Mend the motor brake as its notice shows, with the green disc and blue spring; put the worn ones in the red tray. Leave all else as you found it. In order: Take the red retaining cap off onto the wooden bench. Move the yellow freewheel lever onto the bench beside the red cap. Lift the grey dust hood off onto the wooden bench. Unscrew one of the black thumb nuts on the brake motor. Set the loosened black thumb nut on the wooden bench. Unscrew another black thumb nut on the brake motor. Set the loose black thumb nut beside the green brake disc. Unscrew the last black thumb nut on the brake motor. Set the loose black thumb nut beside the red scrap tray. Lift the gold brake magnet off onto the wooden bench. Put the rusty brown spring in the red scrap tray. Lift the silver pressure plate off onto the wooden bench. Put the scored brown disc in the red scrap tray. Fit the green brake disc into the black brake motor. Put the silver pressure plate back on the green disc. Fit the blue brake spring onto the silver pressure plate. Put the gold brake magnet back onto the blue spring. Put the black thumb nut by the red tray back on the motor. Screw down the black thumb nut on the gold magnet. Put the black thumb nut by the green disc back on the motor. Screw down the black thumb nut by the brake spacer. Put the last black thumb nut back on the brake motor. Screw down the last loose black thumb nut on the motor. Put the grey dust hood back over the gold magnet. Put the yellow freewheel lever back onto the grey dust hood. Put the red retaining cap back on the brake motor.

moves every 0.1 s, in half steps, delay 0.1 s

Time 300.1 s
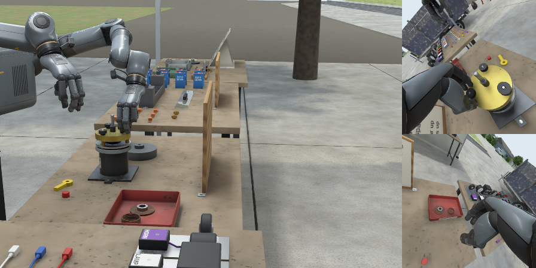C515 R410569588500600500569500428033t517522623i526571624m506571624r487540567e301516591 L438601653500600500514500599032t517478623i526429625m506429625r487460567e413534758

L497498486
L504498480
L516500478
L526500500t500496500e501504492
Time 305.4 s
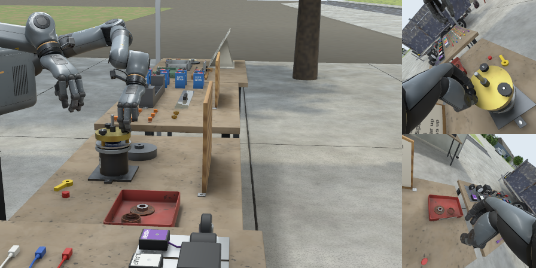C515 R410569588500600500569500428033t517522623i526571624m506571624r487540567e301516591 L438601653500600500518500598014t521470623i525437624m506441624r487460559e413534759

hold
L498498500500504500500t496470487m500512494r500499499
hold
L498500500
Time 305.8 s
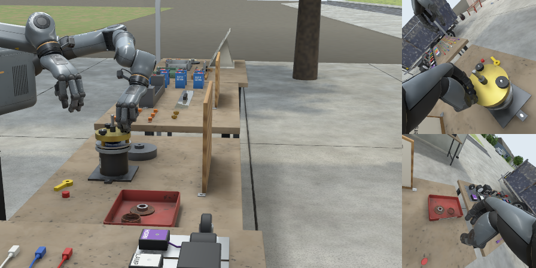C515 R410569588500600500569500428033t517522623i526571624m506571624r487540567e301516591 L438601653500600499531501595014t522470623i525437624m506441624r487458557e415539757

Lt497477491i499514495m500510495
Lt498492498i500505499m500503499
Lt500501500i500499500m500499500
Lt500501500i500499500
Lt499502500i500498500m500498500
Lt499502500i500498500m500498500
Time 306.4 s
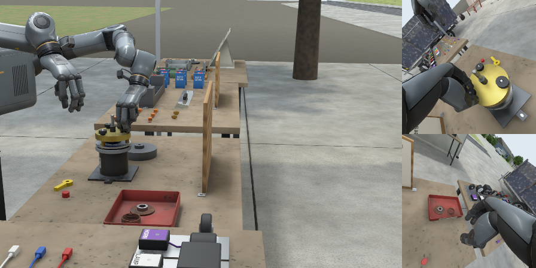C515 R410569588500600500569500428033t517522623i526571624m506571624r487540567e301516591 L438601653500600499532501595018t523472623i525435625m506439624r487458557e415539756

Lt498505500i501495500m500492500r500501502
Lt496507500i501494500m500489500r500501505
Lt496504500i500496500m500490500r500501505
Lm500496500r500501506
L500500502500494500500t498499501r500501505
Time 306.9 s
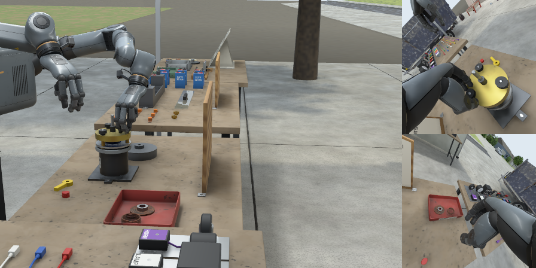C515 R410569588500600500569500428033t517522623i526571624m506571624r487540567e301516591 L437601653500600499532500595032t519478623i526429625m506429624r487459561e415539756

L500500500500468500500r500501504
L502498500500440500500t499499500e484450522
L498498500500432500500r500500501
L498498500498434500500m500500501e472426499
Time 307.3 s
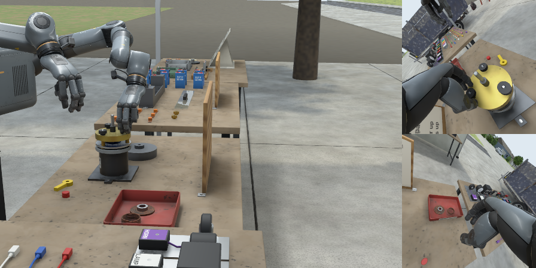C515 R410569588500600500569500428033t517522623i526571624m506571624r487540567e301516591 L438601653500600500509500600032t517477624i526429625m506429624r487460566e413534759

L498500498498436500500
L498498498500436500500r500500501e483460492
L498500500498444500500
L502500500498468500500
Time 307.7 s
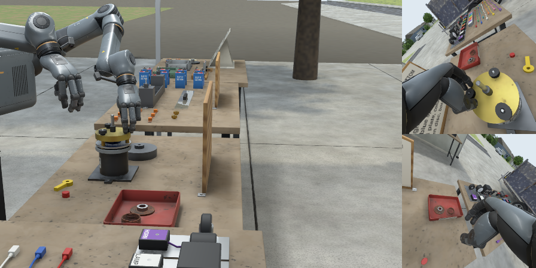C515 R410569588500600500569500428033t517522623i526571624m506571624r487540567e301516591 L437601653500600500460500592031t517477623i526429625m506428625r487460566e408521758

hold
hold
Lt500497500i500504500m500505500
Lt500496500i499506500m500506500
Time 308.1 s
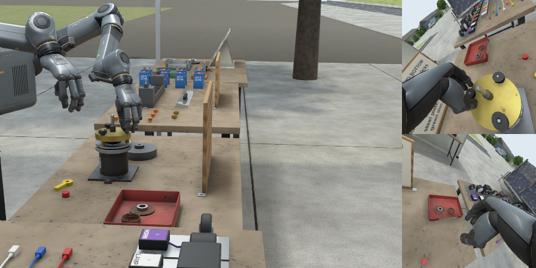C515 R410569588500600500569500428033t517522623i526571624m506571624r487540567e301516591 L437601653500600500448500585031t517477623i526429625m506428625r487460567e408521758

Lt500496500m500506500
Lt500496500i499506500m500506500
Lt500496500i499506500m500506500
Lt500501500i499506500m500506500
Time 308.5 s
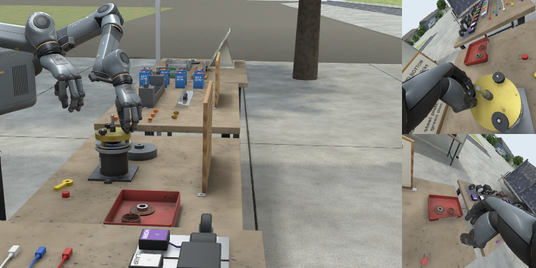C515 R410569588500600500569500428033t517522623i526571624m506571624r487540567e301516591 L437601653500600500448500585022t517474623i525435625m506434625r487460567e408521758

Lt500499499i500502499m500502499
Lt501485496i499508497m500507496r500500498
Lt503471490i499513494m500512493r500500497
Lt504465486i499517493m500515492
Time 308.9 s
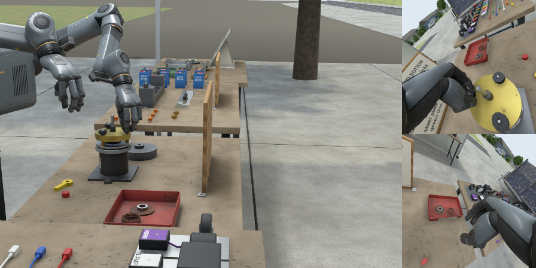C515 R410569588500600500569500428033t517522623i526571624m506571624r487540567e301516591 L438601653500600500448500585017t517473623i525438625m506439625r487460567e408521758

L500498500500508500500r500500497
L500498500500530500500i499517494m500515493r500500497
L500498500500550500500r500500497
L500498500500562498500r500500497e517540512
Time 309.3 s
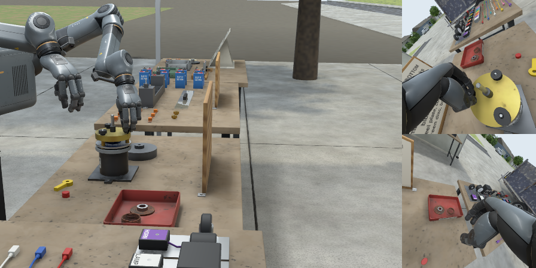C515 R410569588500600500569500428033t517522623i526571624m506571624r487540567e301516591 L437601653500600500462500592015t518470623i525438625m506440624r487460562e408521758

L500500500500566498500i498519492r500500497e530578517
L500500500502568500500
L498500502502574500500t496469486m500512494r500499498
L496498500500564500500
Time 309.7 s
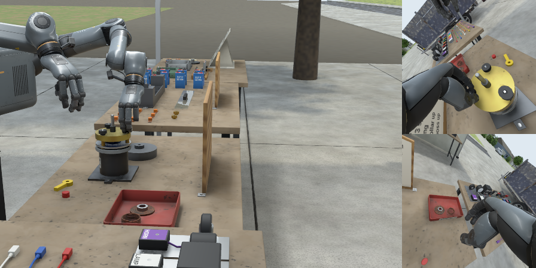C515 R410569588500600500569500428033t517522623i526571624m506571624r487540567e301516591 L438601653500600500510500600012t525469623i525437625m506442623r487460559e413534760

L496498500498534500500t492470487i498521492r500499498
hold
hold
Lt492470487i499518493m500514493r500498499
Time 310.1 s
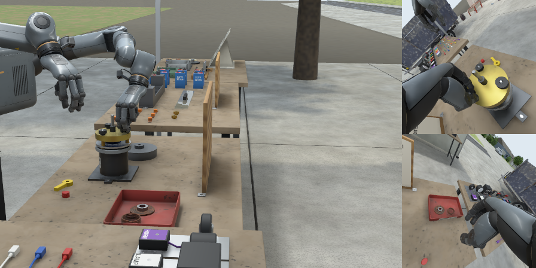C515 R410569588500600500569500428033t517522623i526571624m506571624r487540567e301516591 L437601653500600499531501595013t524469623i525439625m506440624r487459557e415540757

hold
Lt495475490i499514495m500512495r500499500
Lt497490497i500506498m500505498r500501500
Lt500501500i500499500m500499500
Lt500501500i500499500r500501500
Lt499501500i500499500m500498500
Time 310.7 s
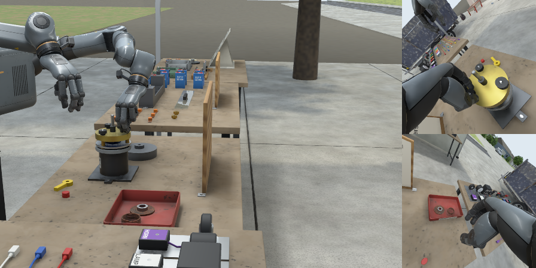C515 R410569588500600500569500428033t517522623i526571624m506571624r487540567e301516591 L437601653500600499531501595015t524470623i525438625m506439624r487458556e415540757

Lt499502500i500499500m500498500
Lt498504500i500495500m500494500r500501501
Lt495508500i501491500m500490500r500501505
Lt494507500m500492500r500501507
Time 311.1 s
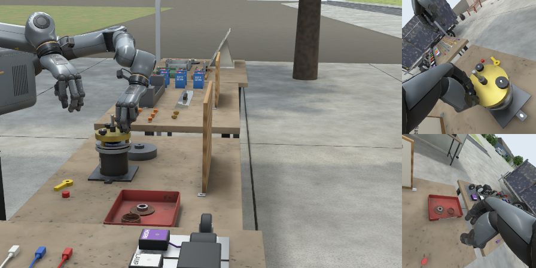C515 R410569588500600500569500428033t517522623i526571624m506571624r487540567e301516591 L437601653500600499531501595023t523474623i525434625m506435625r487459557e415540757

Lt495503500i500496500r500500507
Lm500499500r500500505
Lr500500503
Lr500500502
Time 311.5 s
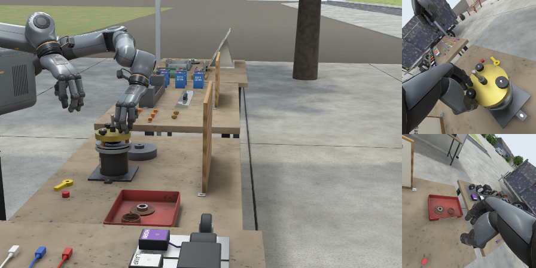C515 R410569588500600500569500428033t517522623i526571624m506571624r487540567e301516591 L437601653500600499532501595034t518478623i526428625m506428625r487460565e415540757

hold
Lt499500500r500500501
L500498500t499502500i500498500m500498500
L500486500t500507500i501493500m500493500
L500468502502500500500t500507500m500493500
L502450518502496500500
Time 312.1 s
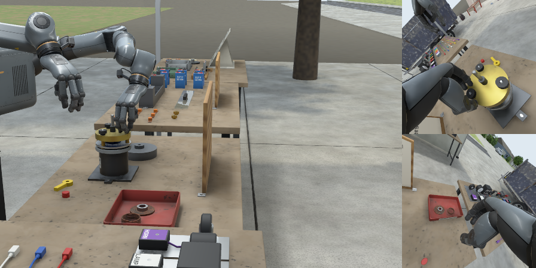C515 R410569588500600500569500428033t517522623i526571624m506571624r487540567e301516591 L437600653500600499532501595038t517480623i526426625m506426625r487460567e415540757

L502442538500492500500
L502472564500488500500e484476560
L504510584500484500500e477486579
L507534592500482500500e474498585
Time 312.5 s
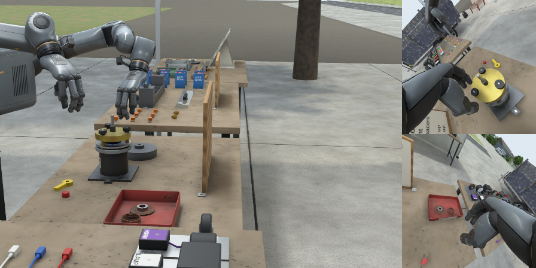C515 R410569588500600500569500428033t517522623i526571624m506571624r487540567e301516591 L438590661500600500526500597047t517485623i526421625m506421625r487460567e413535765

L507546592500482502500e471504579
L507548590500482502500
L507548590502482500500
L505548590502482500500
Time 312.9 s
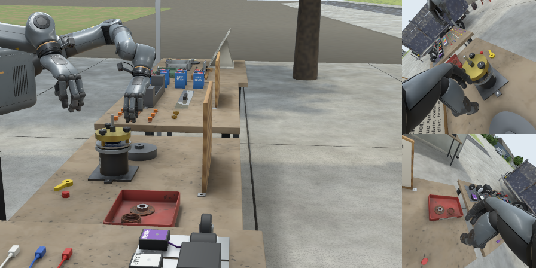C515 R410569588500600500569500428033t517522623i526571624m506571624r487540567e301517591 L440599681500600499512501599048t517485623i526421625m506421625r487460567e406536783

L504550588500482500500
L505548574500484500500
L504548558502488502500
L503540532
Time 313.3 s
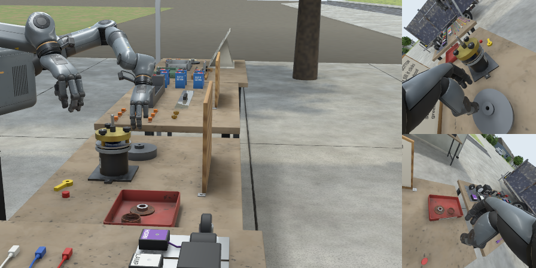C515 R410569588500600500569500428033t517522623i526571624m506571624r487540567e301516591 L441610700500600500499500600048t517485623i526421625m506421625r487460567e398538797

L501530510500498500500
L500516502
hold
L500500500
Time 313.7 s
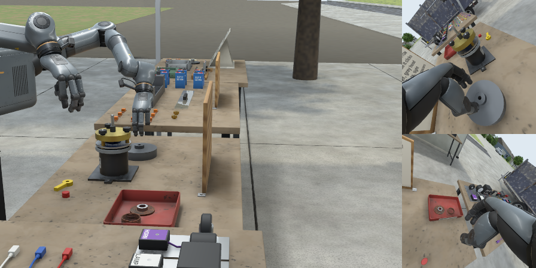C515 R410569588500600500569500428033t517522623i526571624m506571624r487540567e301516591 L441617704500600500496500600048t517485623i526421625m506421625r487460567e397539799

hold
hold
L498508500
L496520500498500498500e502498498
L498536500
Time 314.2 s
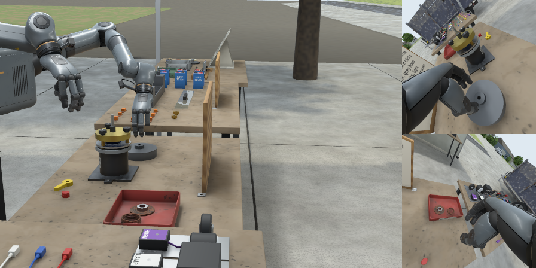C515 R410569588500600500569500428033t517522623i526571624m506571624r487540567e301516591 L441618704500600500496500600048t517485623i526421625m506421625r487460567e397539799

L500546500
L500546500
L500534500
L500524500
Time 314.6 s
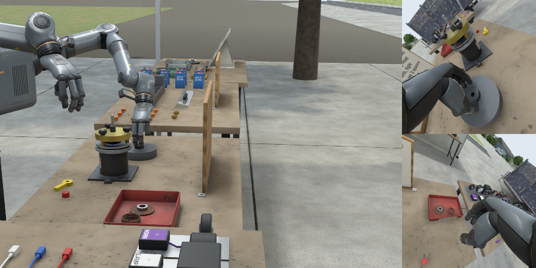C515 R410569588500600500569500428033t517522623i526571624m506571624r487540567e301516591 L441628704500600499496501600048t517485623i526421625m506421625r487460567e399541797

L500516500
L500508500
hold
hold
Lt500497501i500503500m500502500
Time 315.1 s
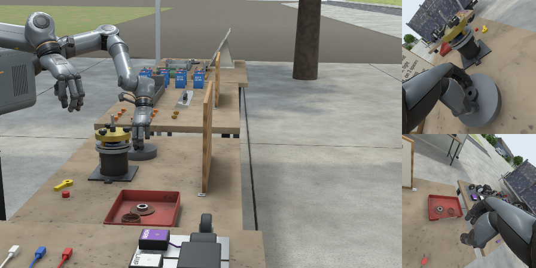C515 R410569588500600500569500428033t517522623i526571624m506571624r487540567e301516591 L441630704501600499496501600048t517486623i526421625m506421625r487460567e400543796

Lt500495501i499505500m500505500
Lt500495500
Lt500494500i499506500m500505500
Li499506500m500505500
Li499506500m500505500
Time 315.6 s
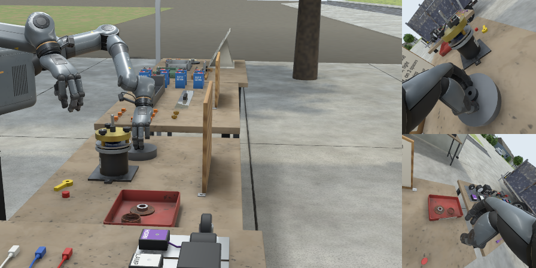C515 R410569588500600500569500428033t517522623i526571624m506571624r487540567e301516591 L441630704501600500496501600041t517484624i526426625m506426625r487460567e400543796

Lt500494500i499507500m500505500
Li500502500m500505500
Lt500493500m500501500
Lt500493499i500500499
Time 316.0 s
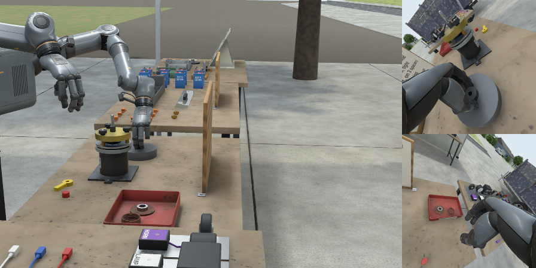C515 R410569588500600500569500428033t517522623i526571624m506571624r487540567e301516591 L441630704501600499496501600033t517481624i525432625m506431625r487460567e400543796

Lt500492499
Lt500492499
Lt501495499i500503499m500503499
Lt501487497i499508498m500507497r500500498
Lt502479494i499512497m500511496r500500497
Lt502475493i499513497m500512496
Lr500500497
Lr500500497
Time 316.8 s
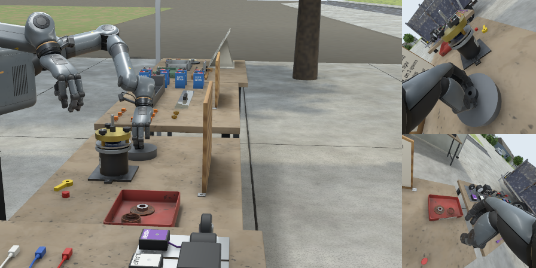C515 R410569588500600500569500428033t517522623i526571624m506571624r487540567e301516591 L441630704501600500496500600027t516476623i525432624m506432624r487460564e400543796

hold
Lr500500497
hold
L500502502
L500488502t503476493r500499497
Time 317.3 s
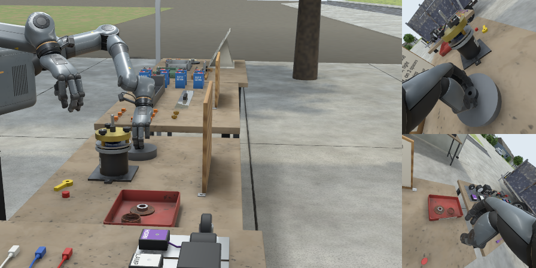C515 R410569588500600500569500428033t517522623i526571624m506571624r487540567e301516591 L441630704501600499496501600027t516476623i525432625m506432624r487460560e400543796

L498470500
L497446488
L492428477
L488420463r500498499
